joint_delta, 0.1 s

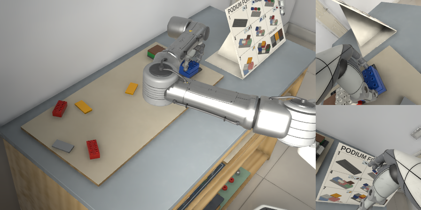R joints 83 60 -41 101 -109 100 -128, 609 -177 299, 0 0 -100, 100 0 0, 104, tips 9 -10 133, 25 112 135, 7 113 135, -11 113 131. L joints 73 53 -67 100 96 -54 -15, 674 104 64, 1 0 -100, -30 95 0, 39, tips 12 -12 134, 16 -86 135, 7 -49 68, -11 -47 60. Torso joints 576. Base. Camera -295 985 979, 60 -45 -66, -54 -84 9

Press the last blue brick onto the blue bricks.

R500500500499500500499500 L498499499498500500498485t501484499i501516498m500501501r500501500 B500500500
